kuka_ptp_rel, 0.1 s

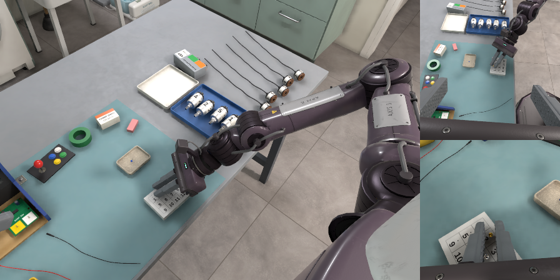R joints 73 76 -103 119 -14 -2 -111, 486 -154 853, 49 62 -61, 79 -62 0, 13. L joints 124 51 -96 88 -66 56 -120, 513 118 1213, -1 -77 -64, -100 4 -3, 110. Torso joints 678. Camera 189 108 1574, 32 -52 -79, -81 -59 6

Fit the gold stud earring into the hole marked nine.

R: GRIP(8.6)
